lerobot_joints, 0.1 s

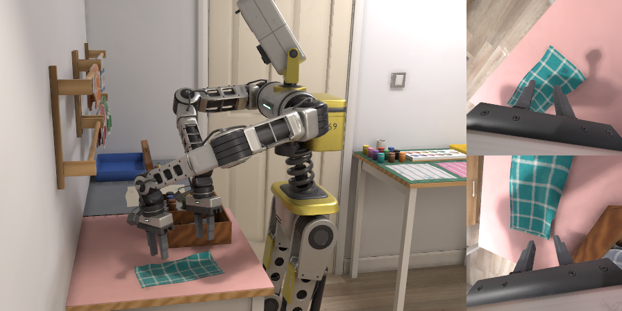R joints 90 -5 -124 93 88 -46 63, 325 92 79, -3 17 -98, 57 -81 -16, 37. L joints 83 31 -113 77 93 -69 -99, 474 195 81, -12 4 -99, 57 -82 -10, 36. Torso joints 486. Base. Camera 572 1535 716, -22 -94 -25, -98 22 2
{"right_j1.pos": 89.5, "right_j2.pos": -4.6, "right_j3.pos": -124.2, "right_j4.pos": 92.6, "right_j5.pos": 88.2, "right_j6.pos": -45.7, "right_j7.pos": 62.8, "right_grip.pos": 33, "left_j1.pos": 82.8, "left_j2.pos": 31.5, "left_j3.pos": -112.7, "left_j4.pos": 77.4, "left_j5.pos": 93.1, "left_j6.pos": -69.2, "left_j7.pos": -99.2, "left_grip.pos": 33, "t1.pos": 486.5, "forward.pos": 0.0, "left.pos": 0.0, "turn_left.pos": 0.0}

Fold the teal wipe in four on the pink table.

{"right_j1.pos": 91.2, "right_j2.pos": -4.9, "right_j3.pos": -123.4, "right_j4.pos": 93.9, "right_j5.pos": 88.3, "right_j6.pos": -47.2, "right_j7.pos": 57.1, "right_grip.pos": 33, "left_j1.pos": 83.7, "left_j2.pos": 38.7, "left_j3.pos": -111.9, "left_j4.pos": 84.7, "left_j5.pos": 93.4, "left_j6.pos": -67.7, "left_j7.pos": -92.7, "left_grip.pos": 33, "t1.pos": 486.5, "forward.pos": -0.2, "left.pos": -0.1, "turn_left.pos": 0.0}
